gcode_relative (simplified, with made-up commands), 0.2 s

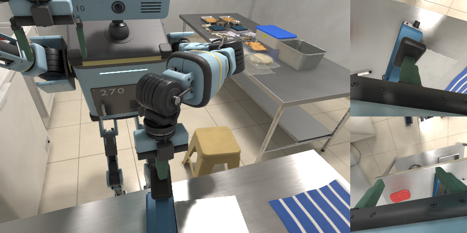R 325 -167 403, 0 0 -100, 0 100 0, 110. L 584 33 196, 15 0 -99, 0 100 0, 0. Camera 891 -53 628, -73 26 -63, 30 95 5

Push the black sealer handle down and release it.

T2 G91 G1 X-7.4 Y1.8 Z-28.2
